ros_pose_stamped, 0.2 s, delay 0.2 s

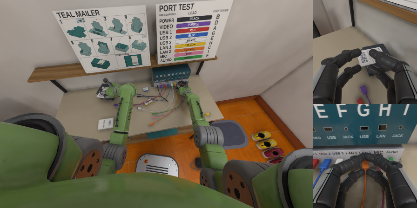R 737 -111 53, 89 29 -35, 31 -95 0, 0, tips 18 -3 146, 18 6 146, -18 10 147, -18 -8 147. L 493 405 188, 31 83 -47, 94 -35 0, 13, tips 18 15 146, 18 -14 147, -18 -14 147, -18 15 147. Base. Camera 96 8 732, 52 7 -85, 13 -99 0
right_pose: {position: {x: 0.7370, y: -0.1107, z: 0.0532}, orientation: {x: -0.811, y: -0.130, z: -0.564, w: 0.091}}
right_gripper: {position: 0.0000}
right_thumb: {thumb_x: 0.0184, thumb_y: -0.0032, thumb_z: 0.1456}
right_index: {index_x: 0.0184, index_y: 0.0058, index_z: 0.1462}
right_middle: {middle_x: -0.0184, middle_y: 0.0097, middle_z: 0.1474}
right_ring: {ring_x: -0.0184, ring_y: -0.0075, ring_z: 0.1474}
left_pose: {position: {x: 0.4931, y: 0.4046, z: 0.1884}, orientation: {x: -0.702, y: -0.490, z: -0.425, w: 0.294}}
left_gripper: {position: 0.0132}
left_thumb: {thumb_x: 0.0184, thumb_y: 0.0147, thumb_z: 0.1465}
left_index: {index_x: 0.0184, index_y: -0.0145, index_z: 0.1466}
left_middle: {middle_x: -0.0184, middle_y: -0.0145, middle_z: 0.1466}
left_ring: {ring_x: -0.0184, ring_y: 0.0145, ring_z: 0.1466}
base: {forward: 0.0000, left: 0.0000, turn_left: 0.000}

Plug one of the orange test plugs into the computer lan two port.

right_pose: {position: {x: 0.7471, y: -0.1082, z: 0.0554}, orientation: {x: -0.808, y: -0.130, z: -0.567, w: 0.091}}
right_thumb: {thumb_x: 0.0184, thumb_y: 0.0250, thumb_z: 0.1256}
right_index: {index_x: 0.0184, index_y: -0.0349, index_z: 0.1147}
right_middle: {middle_x: -0.0184, middle_y: -0.0339, middle_z: 0.1146}
right_ring: {ring_x: -0.0184, ring_y: 0.0356, ring_z: 0.1139}
left_pose: {position: {x: 0.4944, y: 0.4049, z: 0.1875}, orientation: {x: -0.703, y: -0.490, z: -0.424, w: 0.294}}
left_gripper: {position: 0.0129}
left_thumb: {thumb_x: 0.0184, thumb_y: 0.0148, thumb_z: 0.1470}
left_index: {index_x: 0.0184, index_y: -0.0148, index_z: 0.1467}
left_middle: {middle_x: -0.0184, middle_y: -0.0147, middle_z: 0.1467}
left_ring: {ring_x: -0.0184, ring_y: 0.0148, ring_z: 0.1467}
base: {forward: 0.0001, left: 0.0000, turn_left: 0.000}
